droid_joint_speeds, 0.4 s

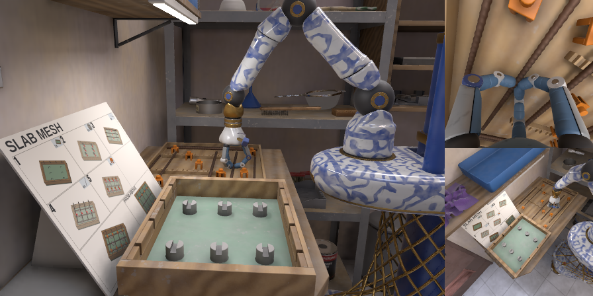R joints 2 37 -15 113 17 31 -26, 473 -100 6, 1 0 -100, 100 -3 1, 3, tips 0 -15 131, 5 4 132, -6 4 132. Torso joints 527. Base. Camera 448 1049 390, 5 -96 -26, -100 -5 1

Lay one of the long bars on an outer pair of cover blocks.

[-0.15, -0.24, -0.10, -0.01, -0.11, 0.25, 0.16, 0.90, 0.000, 0.000, 0.000, 0.000, 0.000, 0.000, 0.000, 0.000, 0.000, 0.000, 0.000, 0.000, 0.000]
